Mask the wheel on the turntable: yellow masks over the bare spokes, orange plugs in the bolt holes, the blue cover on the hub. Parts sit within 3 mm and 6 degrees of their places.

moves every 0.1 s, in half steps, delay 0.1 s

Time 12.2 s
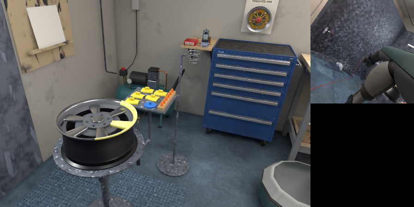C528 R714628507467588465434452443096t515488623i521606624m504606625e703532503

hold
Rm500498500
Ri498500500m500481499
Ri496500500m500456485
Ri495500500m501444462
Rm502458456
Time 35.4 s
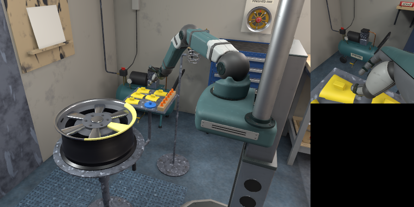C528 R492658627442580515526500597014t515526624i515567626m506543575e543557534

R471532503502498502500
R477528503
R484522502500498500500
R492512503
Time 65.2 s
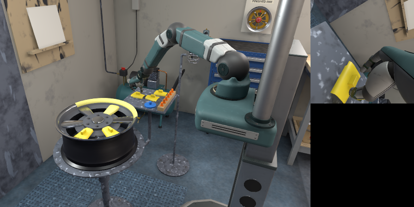C528 R474663606518591536410500544027t515517624i515576626m506543574e528552525

R503518508
R502506502
hold
hold
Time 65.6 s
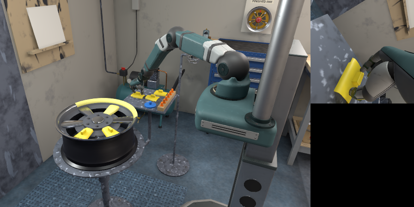C528 R474665607518591536410500545027t515517624i515576626m506543574e529555526

Rt500505501i500494500
hold
Rt500505500i500494500
Rt500506500i500494500
Rt500506500i500493500
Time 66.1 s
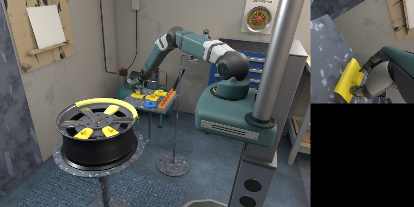C528 R474665607518591536410500545020t515522625i515571626m506543574e529554526

Rt500505500i500493500
Rt500501499i500497499
Rt501506498i501493498m500500499
Rt501512497i502489497m500500497
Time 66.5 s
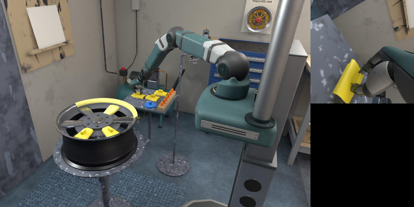C528 R474665607518591536410500544015t515524625i515567626m506543574e529554526

Rt501515496i502487496
R500496500t501514497m500500497
R498478498i501487496m500500497
R495458493m500500497
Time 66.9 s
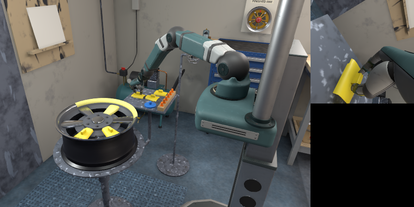C528 R474663607518591536410500544013t515526624i515565625m506543570e529553526

R484440478500496500500m500500497
R471432458500492500500
R453434434500488500500m500500497
R440444414498486502500
